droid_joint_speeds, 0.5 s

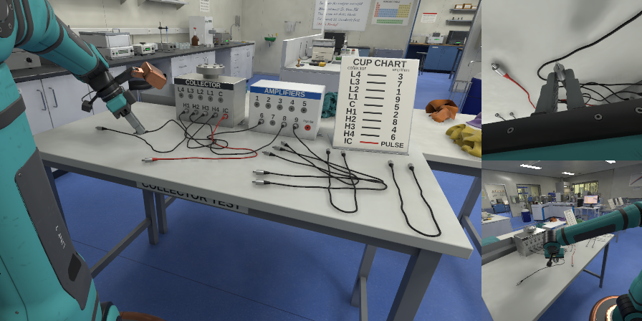R joints -31 -12 119 -32 71 95, 524 153 63, 31 -39 -87, 80 60 1, 12. Camera -182 -386 364, 86 26 -43, 30 -95 3

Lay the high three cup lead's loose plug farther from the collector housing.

[-0.12, -0.01, 0.11, 0.11, 0.01, 0.25, 1.00]
